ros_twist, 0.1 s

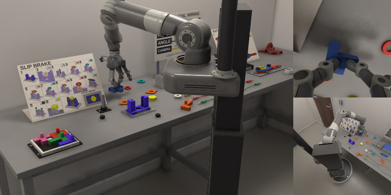R 499 -495 885, -2 -5 -100, -34 -94 5, 10, tips 0 -17 176, 30 105 172, 0 16 178, -30 102 173. Base. Camera 34 1389 1582, 14 -92 -38, -99 -15 -1

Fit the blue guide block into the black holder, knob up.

twist: {linear: {x: 0.009, y: 0.042, z: 0.147}, angular: {x: 0.00, y: 0.00, z: 0.00}}
gripper: {position: 0.000}
thumb: {thumb_x: 0.000, thumb_y: 0.000, thumb_z: 0.000}
index: {index_x: 0.000, index_y: 0.000, index_z: 0.000}
middle: {middle_x: 0.000, middle_y: 0.000, middle_z: 0.000}
ring: {ring_x: 0.000, ring_y: -0.030, ring_z: 0.013}
cmd_vel: {linear: {x: 0.000, y: 0.000}, angular: {z: 0.00}}
